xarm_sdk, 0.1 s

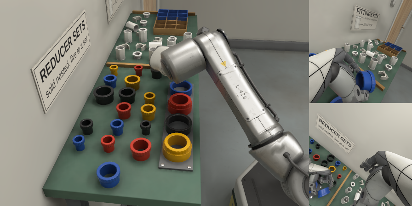R 558 -45 314, 0 0 -100, 100 0 0, 104, tips 9 -10 133, 25 112 135, 7 113 135, -11 113 131. L 578 19 54, -43 -60 -67, -80 60 -3, 28, tips 14 -20 134, 16 -80 135, 7 -49 68, -11 -46 60. Camera 631 741 469, 2 -79 -61, -100 -2 0
right.set_servo_cartesian([557.8, -45.1, 314.3, -179.8, 0.1, 90.0])
right.set_gripper_position(850)
right.move_thumb(8.8, -9.9, 133.1)
right.move_index(24.9, 112.2, 134.9)
right.move_middle(6.5, 112.7, 135.3)
right.move_ring(-11.4, 113.1, 131.4)
left.set_servo_cartesian([577.8, 18.6, 54.1, -177.0, -47.5, -129.3])
left.set_gripper_position(228)
left.move_thumb(13.6, -20.2, 133.9)
left.move_index(16.2, -79.9, 135.3)
left.move_middle(6.9, -48.5, 67.6)
left.move_ring(-10.8, -46.2, 60.3)

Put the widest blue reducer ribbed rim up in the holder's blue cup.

right.set_servo_cartesian([557.7, -45.0, 314.3, -179.9, 0.0, 90.0])
left.set_servo_cartesian([571.2, 8.5, 44.3, -178.6, -55.0, -126.8])
left.set_gripper_position(104)
left.move_thumb(14.6, -46.3, 127.8)
left.move_index(19.2, -54.9, 129.2)
left.move_middle(6.9, -47.8, 68.1)
left.move_ring(-10.7, -45.4, 60.8)
